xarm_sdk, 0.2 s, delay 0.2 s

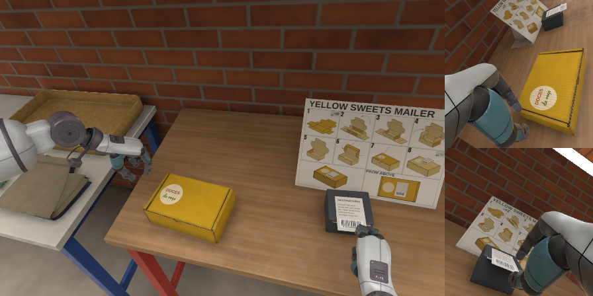R 686 -321 113, 69 9 -72, 72 -4 69, 13, tips 21 35 153, 23 81 155, 9 55 93. L 721 328 172, 0 0 -100, -67 74 0, 12, tips 21 -35 153, 23 -81 155, 9 -54 93. Base. Camera 264 -197 835, 65 31 -69, 32 -94 -12
right.set_servo_cartesian([686.0, -320.9, 113.3, 136.0, -5.2, 91.9])
right.set_gripper_position(91)
right.move_thumb(20.9, 34.9, 153.0)
right.move_index(23.2, 81.3, 154.6)
right.move_middle(9.0, 54.8, 92.6)
left.set_servo_cartesian([721.0, 328.4, 172.3, 180.0, 0.2, -138.1])
left.set_gripper_position(88)
left.move_thumb(21.5, -35.0, 152.9)
left.move_index(23.2, -81.4, 154.5)
left.move_middle(8.6, -54.1, 93.1)
base.move(0.0, 0.0, 0.0)

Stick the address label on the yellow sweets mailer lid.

right.set_servo_cartesian([722.0, -312.5, 89.9, 130.4, -5.7, 92.3])
right.set_gripper_position(88)
right.move_thumb(21.0, 34.9, 153.0)
right.move_index(22.4, 81.2, 154.6)
right.move_middle(8.9, 54.0, 91.9)
left.set_servo_cartesian([721.2, 328.5, 172.0, 179.9, 0.2, -138.1])
left.set_gripper_position(89)
left.move_thumb(21.3, -35.0, 152.8)
left.move_index(23.2, -81.9, 154.5)
left.move_middle(8.5, -54.1, 93.6)
